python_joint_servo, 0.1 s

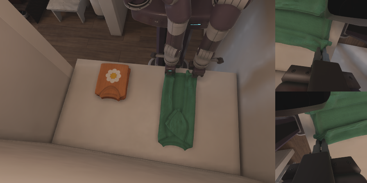R joints -42 28 64 88 69 0 -118, 263 -10 72, 1 0 -100, 100 1 1, 8. L joints -18 16 79 90 4 -5 -75, 264 125 72, 1 0 -100, -100 -1 -1, 8. Torso joints 838. Base. Camera 686 -37 916, -32 -14 -94, -16 98 -9
right.servo_j([-0.725, 0.480, 1.112, 1.541, 1.200, -0.003, -2.058])
right.gripper.move(0.008)
left.servo_j([-0.311, 0.276, 1.375, 1.570, 0.061, -0.088, -1.312])
left.gripper.move(0.008)
torso.move(0.838)
base.move(0.000, 0.000, 0.000)

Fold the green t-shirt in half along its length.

right.servo_j([-0.741, 0.426, 1.072, 1.637, 1.199, -0.003, -2.041])
right.gripper.move(0.007)
left.servo_j([-0.320, 0.195, 1.358, 1.657, 0.070, -0.074, -1.311])
left.gripper.move(0.007)
